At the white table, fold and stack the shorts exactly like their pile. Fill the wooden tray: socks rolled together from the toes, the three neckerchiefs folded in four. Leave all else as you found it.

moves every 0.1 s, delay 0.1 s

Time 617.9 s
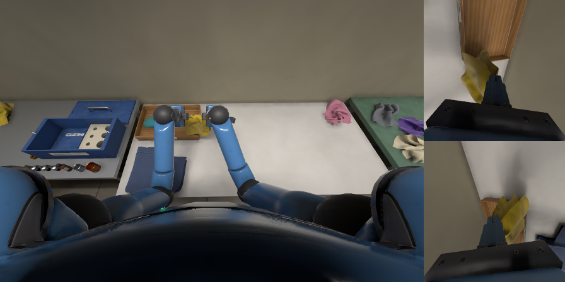C560 R496645369482577561500562421002e536643274 L466645369516578561501439579002e447646269 E500560

L501500500 B499541500
B500537500
B500532500
B500528500
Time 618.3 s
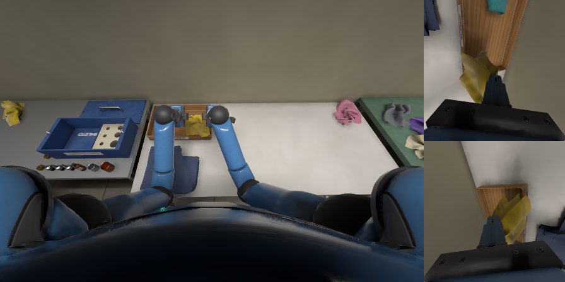C560 R496645369482577561500562421002e537643274 L466645369516578561501438579002e448646269 E500560

B500523500
B500518499
B499513500
B500508500
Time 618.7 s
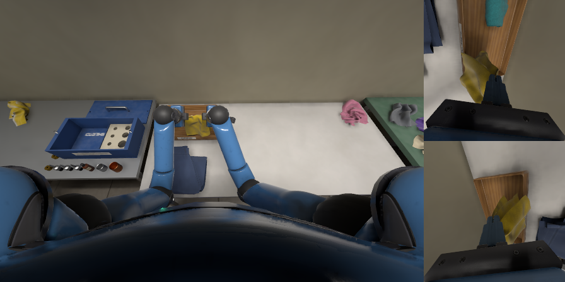C560 R496645369482577561500562421002e538643274 L466645369516578561501439579002e450646269 E500560

hold
hold
hold
hold
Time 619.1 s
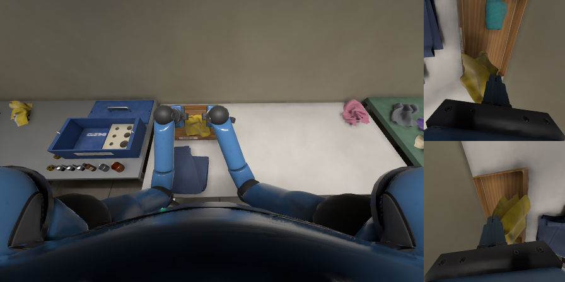C560 R496645369482577561499562421002e538643274 L466645369516578561501439579002e449646269 E500560

hold
hold
hold
hold
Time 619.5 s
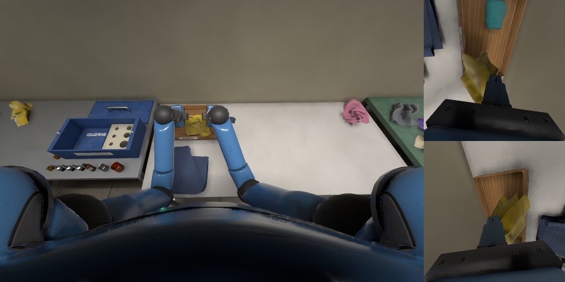C560 R496645369482577561500562421002e538643274 L466645369516578561501439579002e450646269 E500560

hold
hold
hold
hold
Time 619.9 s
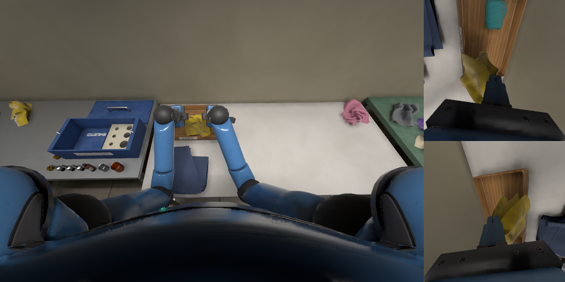C560 R496645369482577561499562421002e538643274 L466645369516578561501439579002e449646269 E500560

hold
hold
hold
hold
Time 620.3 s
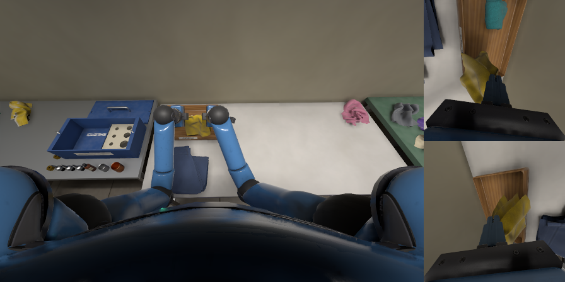C560 R496645369482577561499562421002e538643274 L466645369516578561501439579002e449646269 E500560

hold
R500500503502500500500 L500500502502500500500
R500500506503500500500 L500500506503500500500
R500500511503500500500 L500500512503500500500
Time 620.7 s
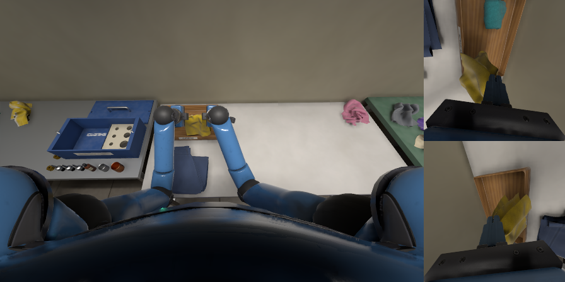C560 R496645370482576562499563422002e538643274 L466645370516577562501437578002e449646269 E500560

R500499517504500500500 L499499517504500500500
R500500522504500500500 L499500522504500500500
R499500526504500500500 L499500526504499500500
R499500530503500500500 L499500530504499500500
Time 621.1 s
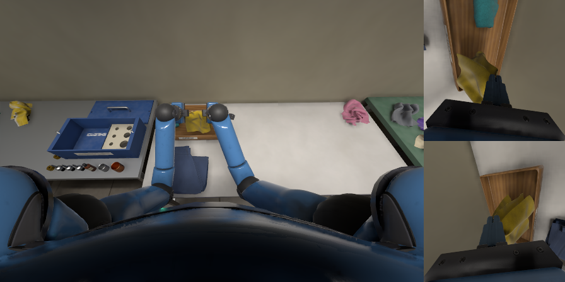C560 R496645380482572567500568426002e537641278 L466645380516573566501433574002e450644273 E500560

R499500533504500500500 L499500533504500500500
R500500535504499500500 L499500536504500500500
R500500537504499500500 L499500537504500500500
R500500539504500500500 L500500538504500500500
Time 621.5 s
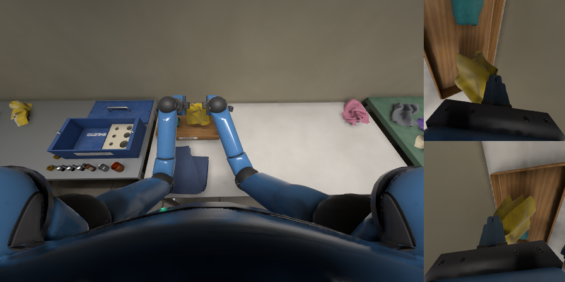C560 R495646395481569570500571430002e536636287 L465646395516569570501429570002e450640283 E500560

R499500539504500500500 L500500539504500500500
R499500539504500500500 L499500540504499500500
R500500539504500500500 L499500539504499500500
R500500538504500500500 L499500537504500500500
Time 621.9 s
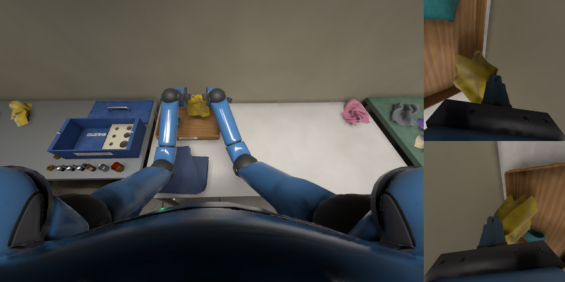C560 R495646413481565574500575434002e534628297 L465646413516566574500425566002e451634294 E500560

R499500536504500501500 L499500536504500500500
R499501534504500501500 L499500534504500500500
R499501531504500500500 L499501531504500500500
R500500527503500500500 L499501527504500500500
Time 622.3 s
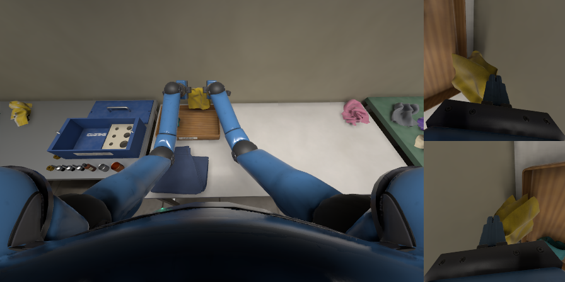C560 R495647428481561577500579438002e532618308 L465647428516562577500422562002e451626304 E500560

R500500523503500500500 L499501523504499500500
R500501518504500500500 L500501517504499500500
R500502513504500500500 L500501513504500500500
R500503509504500500500 L500503509503500500500
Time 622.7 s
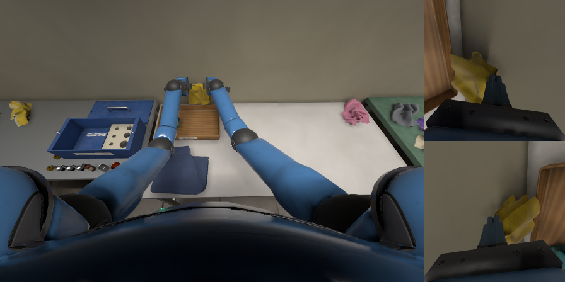C560 R495648437481557580500581442002e531611314 L465648436515557581500418558002e451621309 E500560

R500505506503500500500 L500505507503500500500
R500509505503500500500 L500510505503500500500
R500513505503500500500 L500512505503500500500
R500514504503500500500 L500513504503500500500
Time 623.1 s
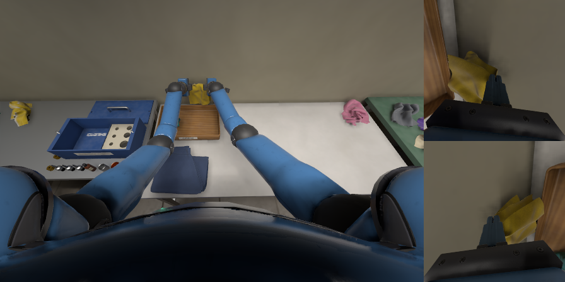C560 R495652439481553583500584446002e530607316 L465652439515554583500416554002e451619311 E500560

R500513504503500500500 L500513504503500500500
R500513503503500500500 L500513502503500500500
R500510501503500500500 L500510501503500500500
R500507498501500500500 L500508498
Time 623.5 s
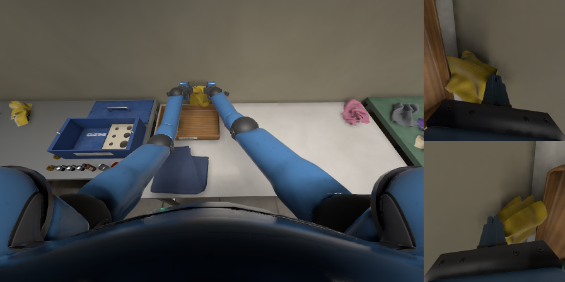C560 R495657441481549585500586450002e529601319 L465657441516550585500414551002e451619311 E500560

R500506495498500500500 L500506495499500500500
R500504492 L500504492498500500500
R500504489498500500500 L500503489498500500500
R500504486498500500500 L500504486498500500500
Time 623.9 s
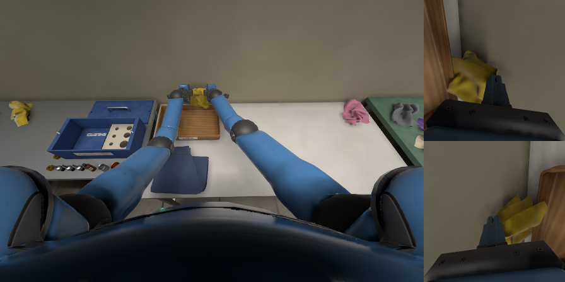C560 R495660438481552583500585447002e530608316 L465660437516552584500415553002e451622309 E500560

R500503485498500500500 L501503486498500500500
R500504485498500500500 L500504486498500500500
R500504487498500500500 L500504486497500500500
R500505487497500500500 L500505487497500500500
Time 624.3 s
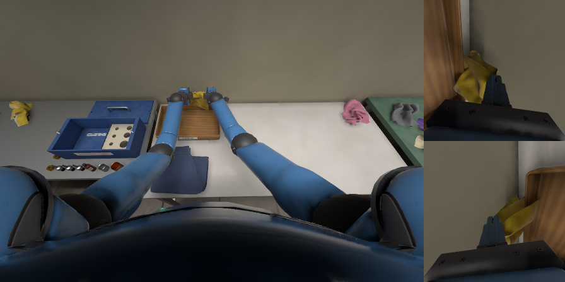C560 R495662432481554582500583445002e532617309 L465661431516555582500417556002e450627303 E500560

R500506487497500500500 L500506488497500500500
R500506488497500500500 L500507488497500500500
R500507488497500500500 L500507487497500500500
R500508487496500500500 L500507487496500500500
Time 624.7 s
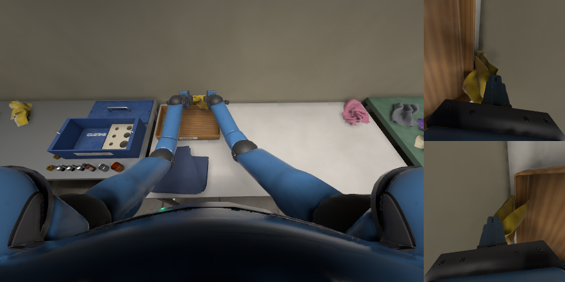C560 R495664426481558579500580440002e533622305 L465664426516559579500420560002e450630299 E500560

R500508487496500500500 L500508488496500500500
R500508488497500500500 L500509488497500500500
R500509488497500500500 L500509488497500500500
R500509488496500500500 L500509488496500500500
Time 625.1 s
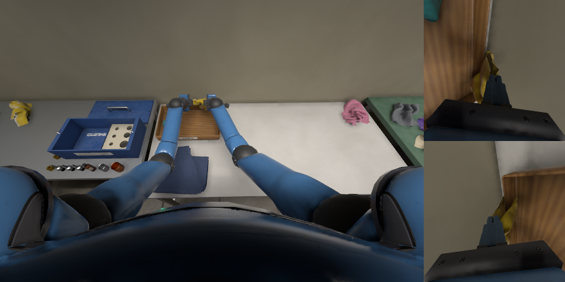C560 R495668421481562576500577436002e533625301 L465668421516563576500423564002e450633296 E500560

R500510488496500500500 L500509488496500500500
R500510489496500500500 L500511488496500500500
R500511489496500500500 L500511489496500500500
R500511489496500500500 L500511489496500500500
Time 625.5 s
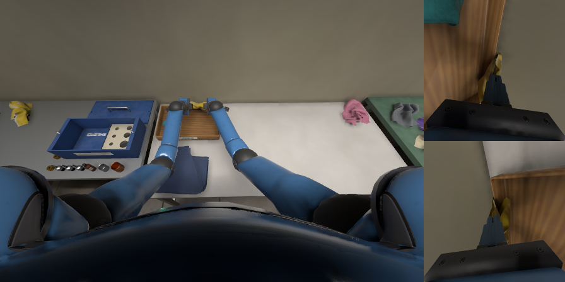C560 R494673416481567572500573432002e534627299 L465673416516568572500427568002e450634293 E500560

R500512488496500500500 L500511489496500500500
R500512489496500500500 L500512488496500500500
R500512488495500500500 L500512488496500500500
R500511488495500500500 L500511488496500500500
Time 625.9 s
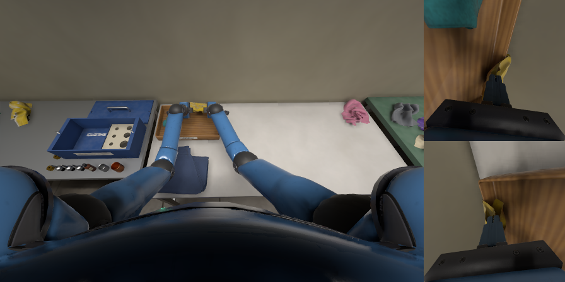C560 R494678411481572567500568427002e534629297 L465678411516572568500431573002e450636291 E500560

R500511488496499500500 L500511488495500500500
R500512487495499500500 L500513487495500500500
R500513486495500500500 L500513487495500500500
R500513487495500500500 L500512487495500500500
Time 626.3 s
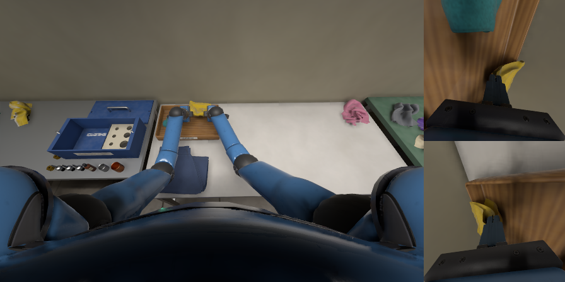C560 R494684405481576562500563422002e535631294 L465684405516576563500437577002e450637288 E500560

R500512488496500500500 L500511487496500500500
R500510488496500500500 L500511488496500500500
R500510488495500500500 L500511489495500500500
R500509489496500500500 L500509490496500500500
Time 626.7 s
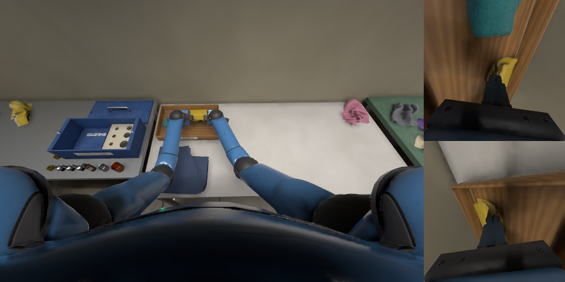C560 R495689400481580557500558418002e535632293 L465689400516580557500442581002e450639287 E500560

R500509490497500500500 L500508490497500500500
R500508490497500500500 L500508490497500500500
R500507490497500500500 L500508489497500500500
R500507490497500500500 L500508489497500500500
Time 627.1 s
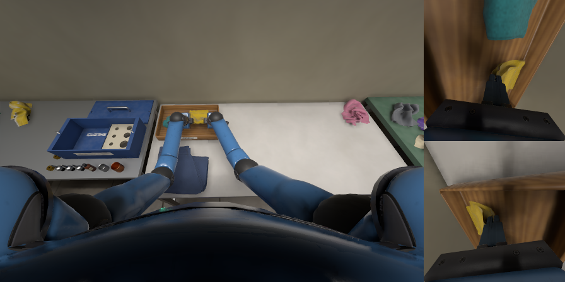C560 R494692395481582553500554416002e535634291 L465693395516583553500446584002e450640284 E500560

R500508490497500500500 L500507491497500500500
R500507491497500500500 L500506492
R501506493498500500500 L500506492498500500500
R500505494498500500500 L500505493497500500500
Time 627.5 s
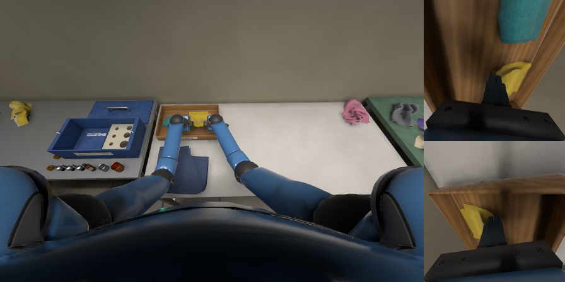C560 R495696392481585550500551414002e536635289 L465696392516585551500449586002e450641282 E500560

R500504494497500500500 L500504494497500500500
R500503495497500500500 L500503496497500500500
R500501497497500500500 L500502497497500500500
R500500499
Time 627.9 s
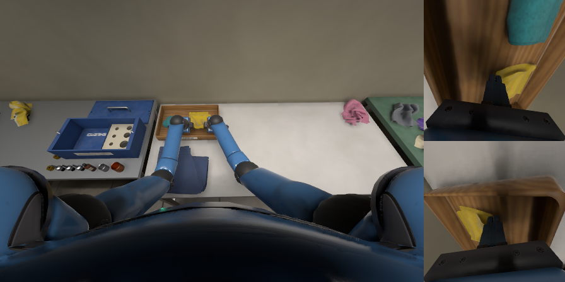C560 R494697390481587546500547412002e536635289 L465697390516587547500453588002e450640283 E500560

hold
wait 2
R500500500500500500510 L500500500500500500510
R500500500500500500507 L500500500500500500507
L500499500
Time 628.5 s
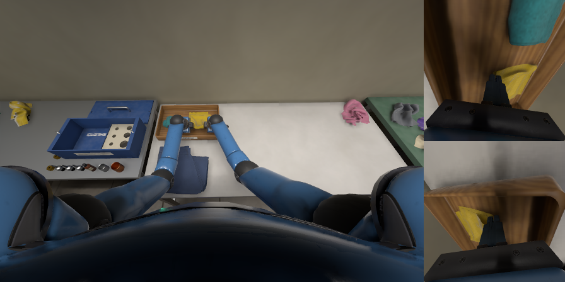C560 R494697390481587546500547412002e536634290 L465697390516587546500453588002e450640283 E500560

hold
hold
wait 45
R500499500500500500507 L500500500500500500507
L500499500
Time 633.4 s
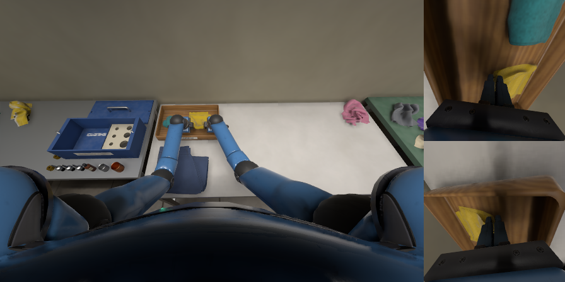C560 R494697390481587546500547412008e536634290 L465697390516587546500453588008e450640283 E500560

hold
hold
hold
hold
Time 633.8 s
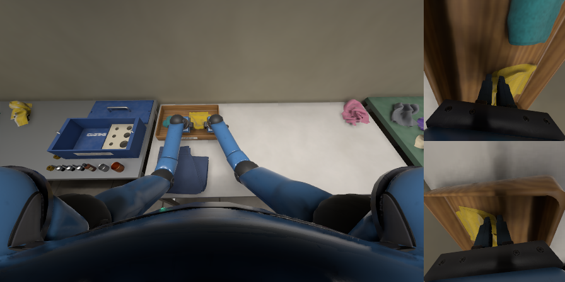C560 R494697390481587546500547412015e536634290 L465697390516587546500453588015e450640283 E500560

R500499500500500500507 L500499499500500500507
hold
R500498499
hold
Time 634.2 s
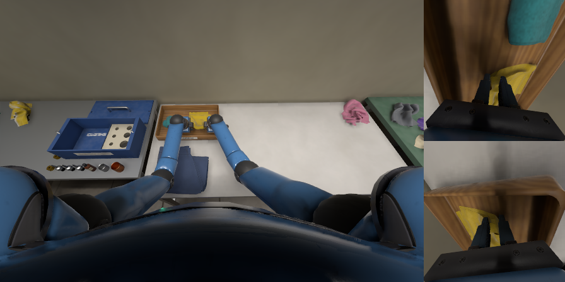C560 R494697390481587546500547412022e536634290 L465697390516587546500453588022e450640283 E500560

L500499500
hold
R501499500 L500498500
R501497499 L500498498
R500497497 L500497497
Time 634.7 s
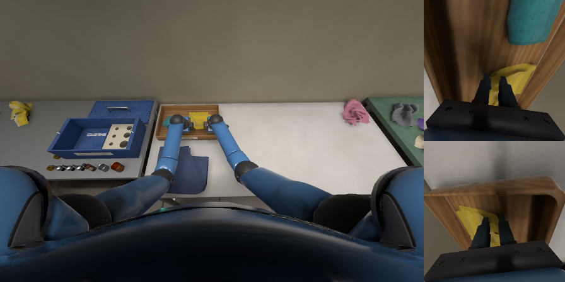C560 R495696390481587546500547412022e536635289 L465696390516587546500453588022e450641282 E500560

R500496495 L500497495
R500496494 L500496494
R500496494 L500495494
R500496494 L500495495
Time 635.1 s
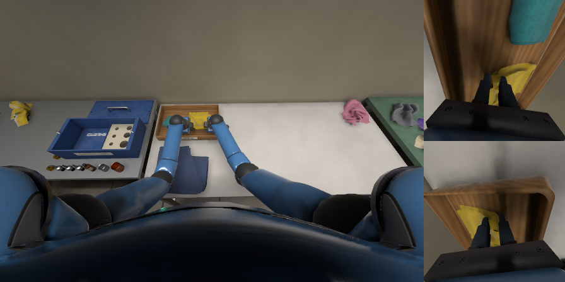C560 R495695388481587546500547412022e536636287 L465695387516587546500453588022e449642280 E500560

R500495495 L500496495
R500494495 L501494495
R500494495 L501493495
R499493495 L500493495
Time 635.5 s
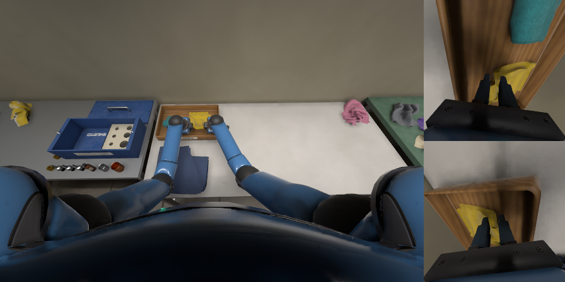C560 R495693385481587546500547412022e537638285 L465692385516587546500453588022e449643278 E500560

R499492494 L500492494
R501489492500503500503 L498489493500497500503
R504486491499508501500 L496487491499492499500
R507482489498511502506 L493482489498489498506
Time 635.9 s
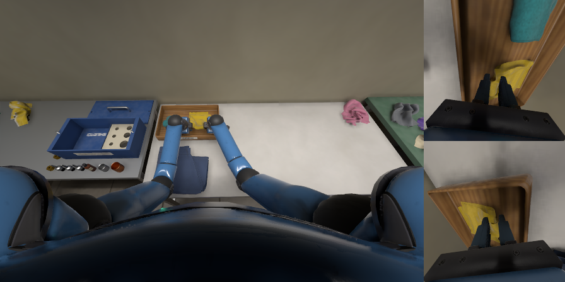C560 R495688382482587546497547412022e538639281 L464688382514587547497453588022e449644275 E500560

R512478487498512501500 L489478486498489498500
R516475485498512501509 L485475485498489498503
R517473484497512502500 L482473484498488498500
R519473484497512501500 L481472484497488498503
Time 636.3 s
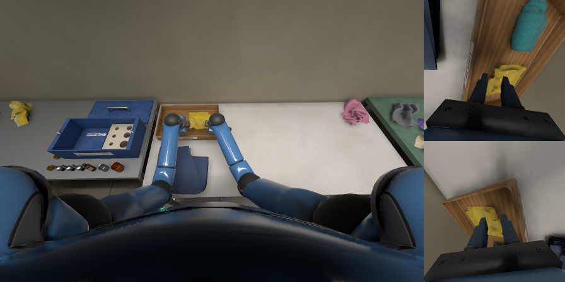C560 R500678376488588546480543412031e540642277 L459678376509588546480456588031e448645271 E500560

R520473485498512501500 L481472484497488498500
R518475486498512501506 L482474486498488498503
R516477488497512501500 L484478488498489498500
R513482490497512501503 L487483491498489498503
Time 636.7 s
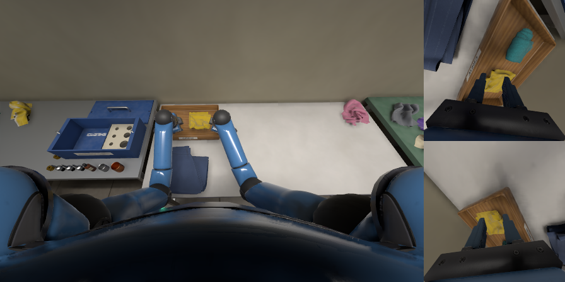C560 R508667370495589545463540416037e541643275 L451667370504589545463460584037e447646270 E500560

R510488494497512501500 L491488494498488498500
R506493497498509501500 L495493496498491499500
R502497499 L498497499499496499500
R500499500500501500500
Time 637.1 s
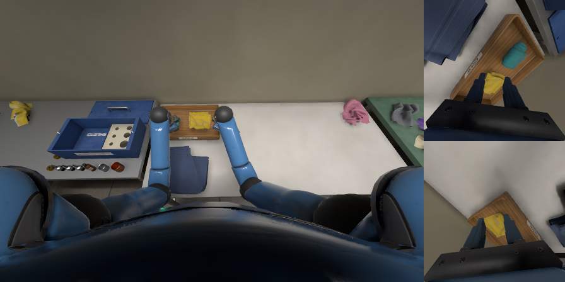C560 R512662367499591543450537421040e541642275 L447662367500591542450463579040e447645271 E500560

hold
hold
hold
B500496500
B500489500
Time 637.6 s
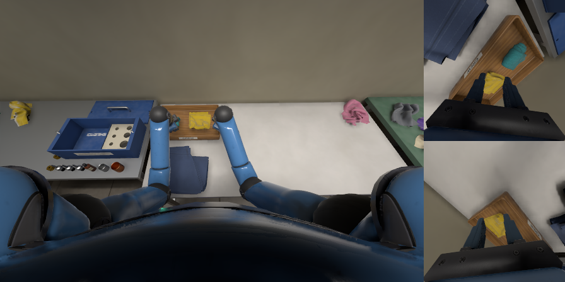C560 R512662367500591543450537421040e541642276 L448662367500591542450463578040e447645271 E500560

B500483500
B500479500
B500474500
B500468500
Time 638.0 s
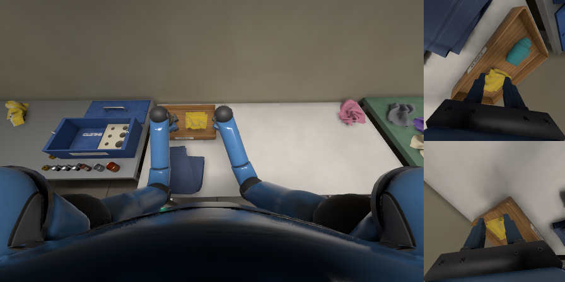C560 R512662367500591543450537421040e541642276 L447662367500591542450463578040e447645271 E500560

B500463500
B500459501
B500455501
B499451500
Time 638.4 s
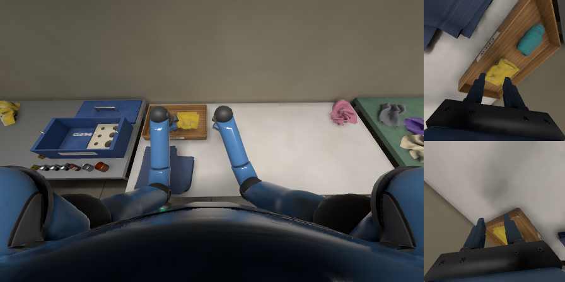C560 R512662367500591543450537421040e541642276 L448662367500591542450463578040e447645271 E500560

B499447500
B500444500
B500441500
R501500500 B500439501
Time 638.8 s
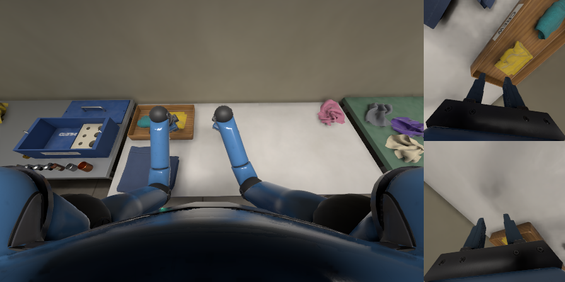C560 R512662367500590543450537421040e541642276 L447662367500591543450463578040e447645271 E500560

B500437501
B500435500
B499433500
B499433501
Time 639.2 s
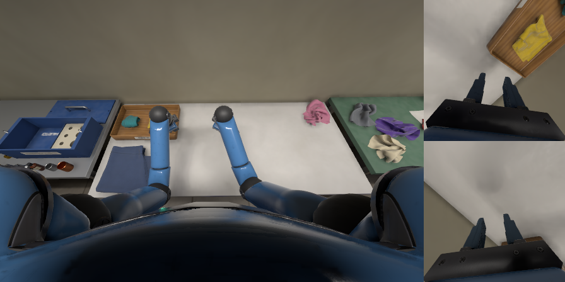C560 R512662367500591542450537421040e541642275 L447662367500591542450463578040e447645271 E500560

B500433501
B500434500
B500434500
B500435500
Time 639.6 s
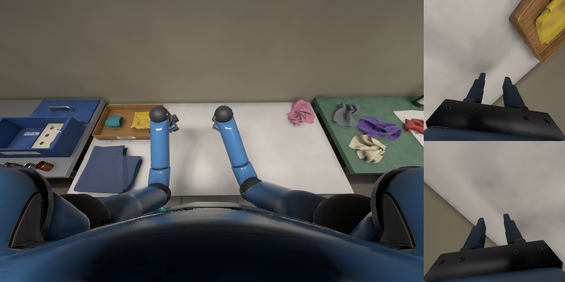C560 R512662367500591543450537421040e540642275 L447662367500591542450463578040e447645271 E500560

B500436501
B499439501
B499441500
B500444500
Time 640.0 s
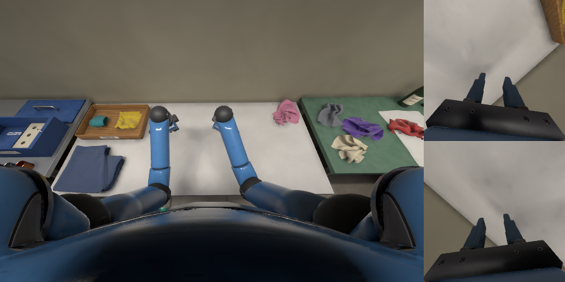C560 R512662367499591543450537421040e540642275 L447662367500591542450463578040e446645271 E500560

B500447500
L499500500 B500450500
B500454500
B500459501
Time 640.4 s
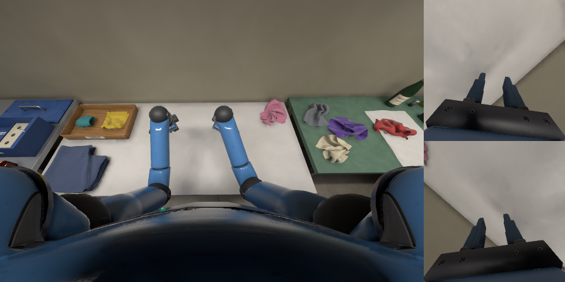C560 R512662367499591543450537421040e540642275 L447662367500591542450463578040e446645271 E500560

B500464501
B500468500
B500473500
B499478500
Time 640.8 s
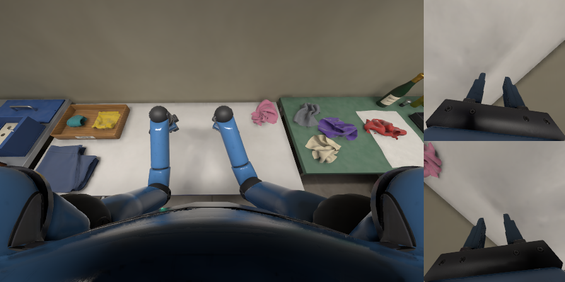C560 R512662367499591543450537421040e540642276 L447662367500591542450463578040e446645271 E500560

B500483500
B500489500
B500495500
hold
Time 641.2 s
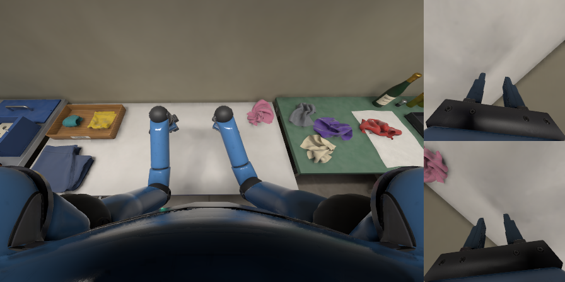C560 R512662367499591543450537421040e540642275 L447662367500591542450463578040e446645271 E500560

hold
hold
hold
hold
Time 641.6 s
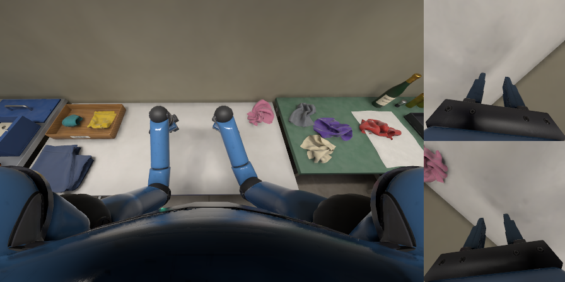C560 R512662367500591543450537421040e541642275 L447662367500591542450463578040e447645271 E500560

R507500502501504502500
R512501504501508504504
R515502505501510505500
R517502506502510504506
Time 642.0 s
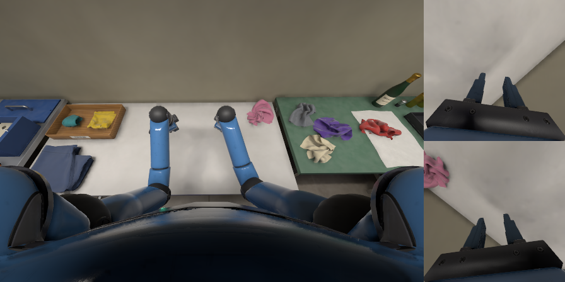C560 R516663369499590544441535427040e542643275 L447662367500591542450463578040e447645271 E500560

R519502507502510504500
R521502507502510505506
R523503508502510505500
R524503508502510504500
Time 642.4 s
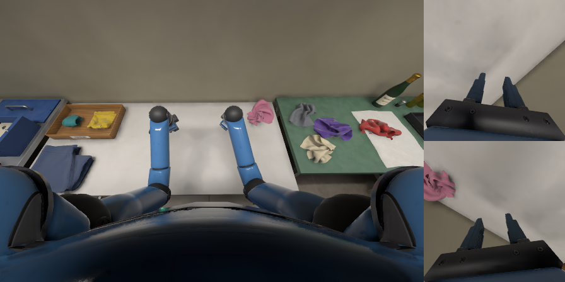C560 R525664372500589546428532438048e545643274 L447662367500591542450463578040e447645271 E500560

R525503509501510504500
R525503509501510504504
R526503510502510504500
R527503510502510504500
